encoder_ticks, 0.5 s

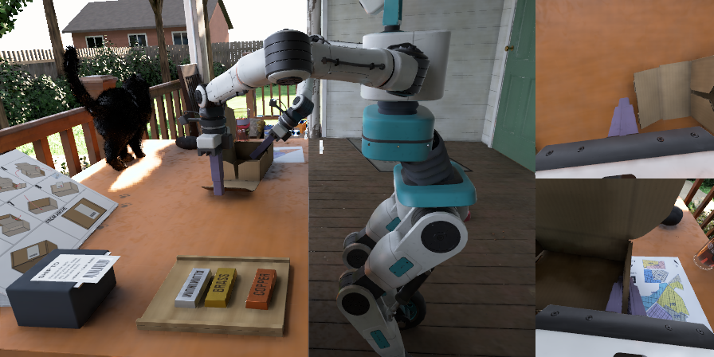R joints 102 25 -131 119 -150 65 -62, 526 -108 22, 71 4 -70, 5 -100 0, 9. L joints 105 46 -119 89 -79 72 -138, 510 286 39, 1 0 -100, 5 -100 0, 0. Torso joints 274. Base. Camera 127 1146 413, 25 -90 -35, -97 -25 -5
3209,2330,555,3399,341,2786,1342,9,3237,2572,696,3065,1144,2862,475,0,274,0,0,2048

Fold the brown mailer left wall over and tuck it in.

3203,2328,552,3395,341,2784,1343,7,3225,2566,695,3050,1146,2861,467,0,274,0,0,2048
